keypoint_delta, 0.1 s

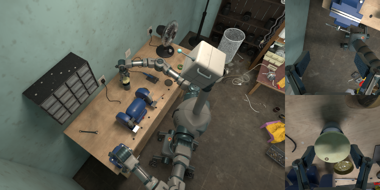R -218 1333 980, 1 100 1, 65 -1 76, 79. L -136 1149 203, 0 100 0, 29 0 96, 96. Base. Camera 1472, -4 86 52, 100 4 0

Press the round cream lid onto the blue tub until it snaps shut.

R499499499506501507495501493 L500500500 B500500500
